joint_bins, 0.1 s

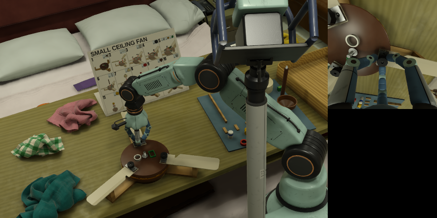R joints -38 43 73 -6 57 63, 468 372 92, 0 0 -100, 93 -38 0, 24, tips 0 -21 147, 17 10 147, -17 10 147. Torso joints 266. Base. Camera -707 728 1290, 70 -28 -65, -42 -91 -6

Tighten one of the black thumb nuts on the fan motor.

128 128 129 128 128 130 14 128 130 128 131 130 128 125 130 128 128 128 128 128
